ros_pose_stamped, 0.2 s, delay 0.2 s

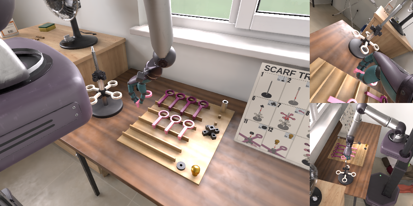R 435 170 101, -3 -2 -100, -21 98 -1, 7, tips 15 34 124, 23 56 125, 7 58 125, -10 43 56, -22 42 51. Base. Camera 51 -325 563, 55 57 -61, 70 -71 -3
pose: {position: {x: 0.4351, y: 0.1699, z: 0.1013}, orientation: {x: 0.105, y: -0.994, z: 0.008, w: 0.016}}
gripper: {position: 0.0074}
thumb: {thumb_x: 0.0149, thumb_y: 0.0343, thumb_z: 0.1242}
index: {index_x: 0.0234, index_y: 0.0560, index_z: 0.1254}
middle: {middle_x: 0.0067, middle_y: 0.0575, middle_z: 0.1250}
ring: {ring_x: -0.0100, ring_y: 0.0426, ring_z: 0.0560}
little: {little_x: -0.0218, little_y: 0.0417, little_z: 0.0508}
base: {forward: 0.0000, left: 0.0000, turn_left: 0.000}

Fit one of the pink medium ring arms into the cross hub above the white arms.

pose: {position: {x: 0.4301, y: 0.2810, z: 0.1791}, orientation: {x: 0.123, y: -0.992, z: 0.006, w: 0.008}}
gripper: {position: 0.0000}
thumb: {thumb_x: 0.0169, thumb_y: 0.0485, thumb_z: 0.1197}
index: {index_x: 0.0223, index_y: 0.0482, index_z: 0.1226}
middle: {middle_x: 0.0056, middle_y: 0.0512, middle_z: 0.1218}
ring: {ring_x: -0.0101, ring_y: 0.0430, ring_z: 0.0559}
little: {little_x: -0.0213, little_y: 0.0413, little_z: 0.0509}
base: {forward: 0.0000, left: 0.0001, turn_left: 0.000}
